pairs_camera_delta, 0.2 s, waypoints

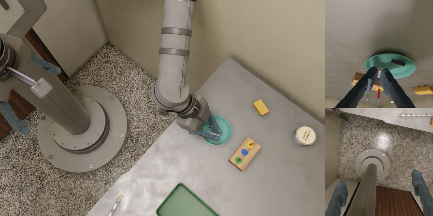R -259 -22 606, 1 32 95, -34 89 -30, 124. L 163 80 921, 57 49 66, 41 -87 29, 6. Camera 1736, -1 -32 -95

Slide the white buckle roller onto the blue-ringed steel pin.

R: position x=+0 y=+0 z=+0 | L: position x=+0 y=-2 z=-8 rotation rx=+5.1 ry=+2.1 rz=+6.1 grip=+1
